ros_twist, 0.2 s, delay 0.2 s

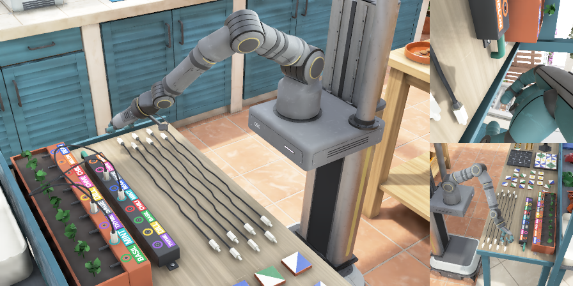R 540 -270 56, -2 -66 -75, 100 -5 2, 17, tips 14 18 90, 14 58 91, 5 37 62. Base. Camera 954 982 841, -44 -72 -54, -85 52 0

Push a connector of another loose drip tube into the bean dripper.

twist: {linear: {x: 0.000, y: 0.000, z: 0.000}, angular: {x: 0.00, y: 0.00, z: 0.00}}
gripper: {position: 0.010}
thumb: {thumb_x: 0.002, thumb_y: 0.008, thumb_z: 0.000}
index: {index_x: -0.001, index_y: 0.003, index_z: 0.000}
middle: {middle_x: -0.005, middle_y: 0.000, middle_z: -0.001}
cmd_vel: {linear: {x: 0.000, y: 0.000}, angular: {z: 0.00}}
